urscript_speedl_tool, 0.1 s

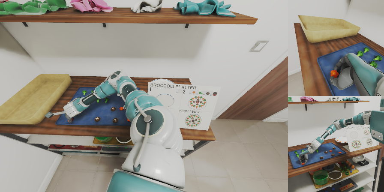R -530 623 334, -32 92 -23, -60 0 80, 13, tips 17 25 124, 16 63 125, 7 44 69, -10 40 62, -21 39 56. Base. Head -76 48. Camera 641, 0 74 67, 100 0 0

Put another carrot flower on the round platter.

speedl(in_tool([0.016, 0.009, -0.061, 0.00, 0.00, 0.00]), a=5)
rq_move(255)
set_thumb([-0.004, 0.014, -0.003])
set_index([0.000, 0.000, 0.000])
set_middle([0.000, 0.001, -0.018])
set_ring([0.000, 0.000, 0.000])
set_little([-0.003, 0.000, -0.011])
set_base([0.000, 0.000, 0.00])
set_head([0.00, 0.00])
